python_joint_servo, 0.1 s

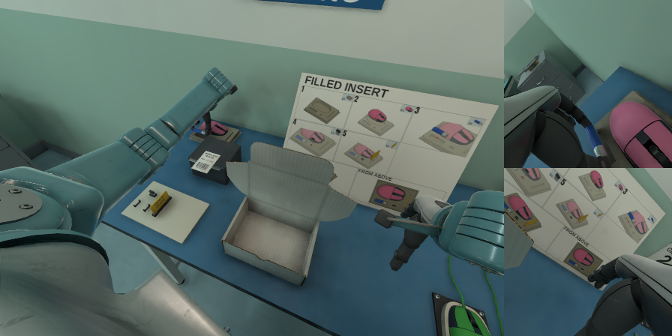R joints 95 30 -90 125 -132 93 -87, 469 -73 122, 0 0 -100, 100 0 0, 96, tips 15 -12 123, 21 106 124, 4 106 125. L joints 57 39 -21 62 4 -104 89, 549 565 42, 0 2 -100, 18 -98 -2, 30, tips 15 -16 124, 15 -77 125, 6 -45 63. Torso joints 247. Base. Head 36 47. Camera 157 47 501, 55 41 -73, 59 -81 0
right.servo_j([1.652, 0.530, -1.569, 2.176, -2.312, 1.623, -1.516])
right.gripper.move(0.096)
right.move_thumb(0.015, -0.012, 0.123)
right.move_index(0.021, 0.106, 0.124)
right.move_middle(0.004, 0.106, 0.125)
left.servo_j([0.993, 0.681, -0.372, 1.077, 0.068, -1.810, 1.546])
left.gripper.move(0.030)
left.move_thumb(0.015, -0.016, 0.124)
left.move_index(0.015, -0.077, 0.125)
left.move_middle(0.006, -0.045, 0.063)
torso.move(0.247)
base.move(0.000, 0.000, 0.000)
head.move(0.633, 0.814)

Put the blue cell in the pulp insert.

left.servo_j([0.974, 0.676, -0.384, 1.082, 0.054, -1.793, 1.555])
left.gripper.move(0.015)
left.move_thumb(0.016, -0.024, 0.123)
left.move_index(0.016, -0.069, 0.124)
